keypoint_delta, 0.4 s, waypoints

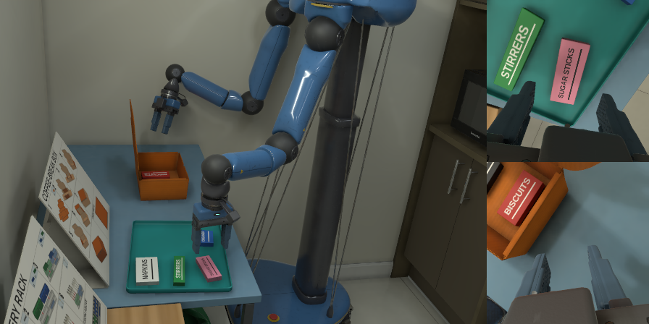R -259 712 1890, -19 90 -40, -86 5 51, 44. L -18 760 1182, 0 100 0, 90 0 43, 71. Base. Camera 1648, 4 40 92, 100 -9 0

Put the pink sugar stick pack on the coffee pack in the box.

R500500500 L505501490494500492506499504 B500500500
